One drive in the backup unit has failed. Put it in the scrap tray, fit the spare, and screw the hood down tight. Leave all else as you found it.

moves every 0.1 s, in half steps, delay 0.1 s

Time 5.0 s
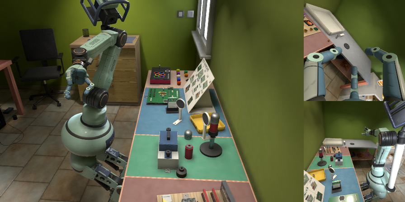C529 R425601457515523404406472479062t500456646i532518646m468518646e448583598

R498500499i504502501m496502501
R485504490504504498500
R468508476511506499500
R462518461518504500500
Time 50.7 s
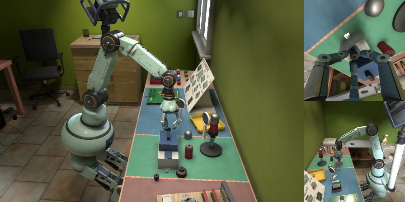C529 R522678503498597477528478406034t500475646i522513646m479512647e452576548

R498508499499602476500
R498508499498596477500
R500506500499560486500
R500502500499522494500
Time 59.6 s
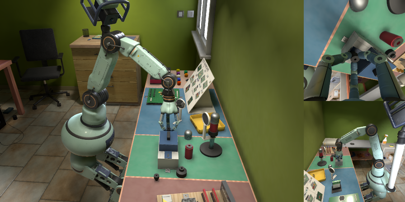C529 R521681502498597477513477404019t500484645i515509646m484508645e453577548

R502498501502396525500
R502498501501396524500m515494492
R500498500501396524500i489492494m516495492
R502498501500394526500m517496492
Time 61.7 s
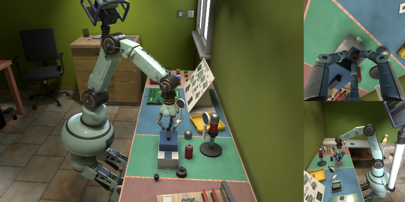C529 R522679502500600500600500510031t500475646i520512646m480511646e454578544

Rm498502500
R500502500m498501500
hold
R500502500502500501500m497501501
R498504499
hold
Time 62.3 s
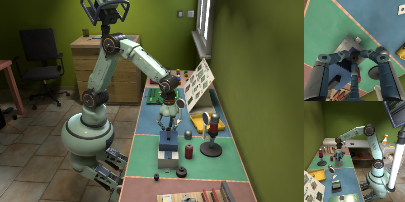C529 R522680502500600501599500510034t500475646i521512646m479513646e455579543

hold
Rm496499501
hold
R501504498t500504500i497498500m502497500
R500506497m503497500
R500506497499496502500t500504500i497498500m503497500
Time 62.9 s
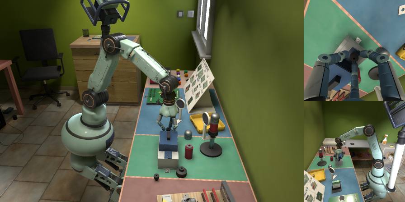C529 R522680502500600501599500510030t500477646i520512646m481512646e455579543

R500504497499486502500t500504500i496498500m503497500
R501502498500462500500t500504500m503497500
R500500500500432500500t500501500i499499500m501499500
R500500500500410500500t500504498i494496497m506497497
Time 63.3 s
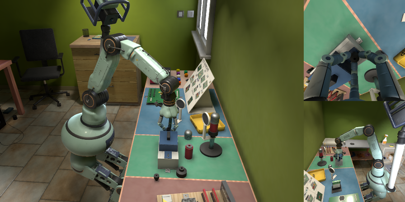C529 R522681502500600500595500530022t500482647i517511647m484509646e455579543

R500500500500402500500t500508496i489492494m511494494
R500500500500402500500t500511494i485491491m514492491
R498498499500404500500t500510495i486491492m513492493
R498498499500402500500
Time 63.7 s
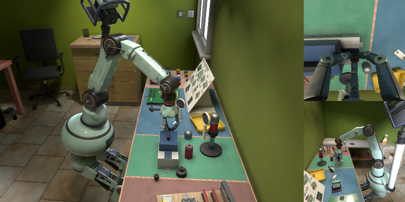C529 R522681502499600500552500586018t500483645i515510645m486508645e455579543

R498498499500402500500
R500498500500402500500
R500498500500402500500
R498498499500402500500
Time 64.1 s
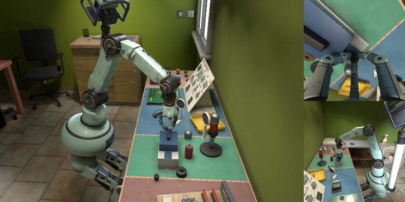C529 R522681502499600501481499598018t500483645i515510645m486508645e455579543

R498498499500402500500
R500498500500424500500
R500498500500464500500
hold
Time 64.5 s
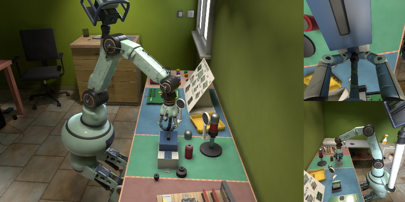C529 R521680502499600501428499570018t500483645i515510645m486508645e455579543

R498498499t500505498i492494496m508496496
hold
hold
Rt500506497
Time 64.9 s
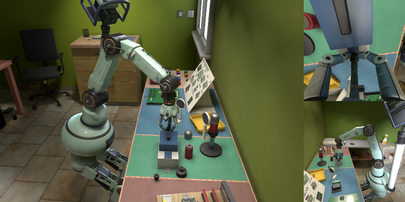C529 R521680502499600501428499569019t500483646i515509646m486508645e455579543

R501492498
R500480500
R499470502
R498466506
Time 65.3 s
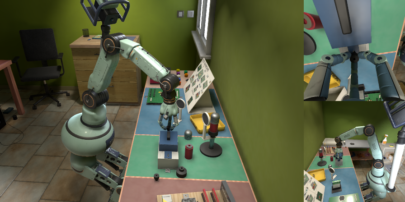C529 R521677502499600501428499569019t500482645i516509646m486508645e455578543

R494474516500518500500
R485486534500550500500
R479494548500578500500
R476496558500594500500t500508496i490494494m509494495
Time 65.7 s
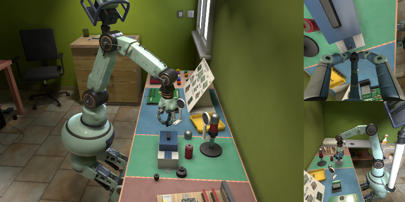C529 R519673507499600500447499585019t500482645i516509646m486508645e451576546

R476498558502600501500t500509496i488493494m510493494
R478502555502602501500t500510495i487492493m512493493
R480512546502600501500
R484522539502602501500
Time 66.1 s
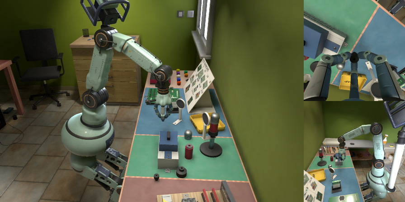C529 R514673519499600500518500598018t500483645i515509645m486508645e443573552

R488532527502602501500
R493544518502602501500
R495554509502602501500
R497562503502602501500
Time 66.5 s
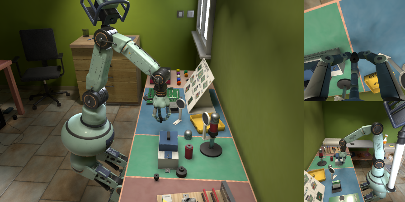C529 R512681524499600501581500559018t500483645i515509645m486508645e443573552

R500566500500588500500
R500568500500566500500
R500558500500540500500
R500542500500518500500
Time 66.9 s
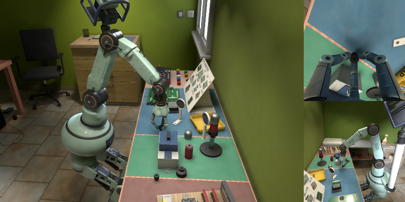C529 R512695524499600501600501504018t500483645i515509645m486508645e450575550

R500522500t500508496i489494494m509494495
R500508500t500506498i492495496m507495497
hold
Rt500508497i490494495m508494496
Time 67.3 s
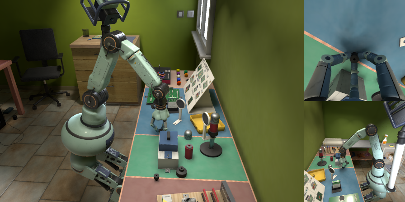C529 R512699524499600501600501500018t500482645i515509645m486508645e453577548

Rt500510496i489493494m510493494
Rt500505498i494497497m505497497
Rt500499500i500500501m500500501
Rt500497500i502501500m498501500
Rt500496500i504502500m496502500
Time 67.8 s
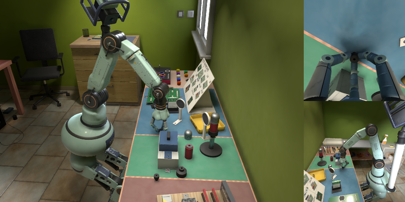C529 R512699524499600501600501500019t500482646i516510646m485508645e453577548

Rt500490500i509505500m490506500
Rt500491501m490506501
hold
hold
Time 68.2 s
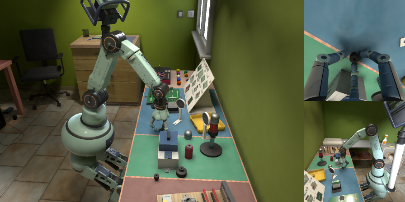C529 R512699524499600501600501500037t500473646i523514646m477513646e453577548

R500498500t500499500
R500496500i501500501
R500482500
R501460498
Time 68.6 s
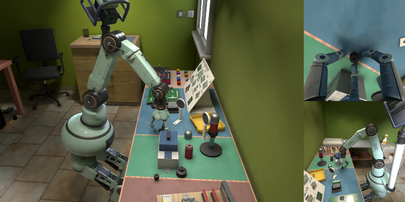C529 R512699524499600501600501500043t500471646i525515646m474514646e453577548

R501436493
R503416484500502500500
R505404478500504500500
R506400477499504502500
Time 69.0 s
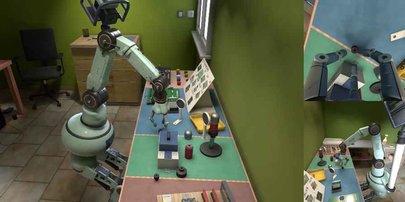C529 R512686523500600501600500500044t500470646i526515647m474514646e446574551

R509410464499504502500
R513428440500504500500
R518454419500504500500
R521476406499504502500
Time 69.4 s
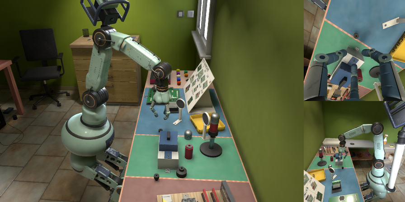C529 R514667514500600501600500497044t500470646i526515647m474514646e442573552

R521494398499504502500
R521506398
R520508403498504499500
R519508414
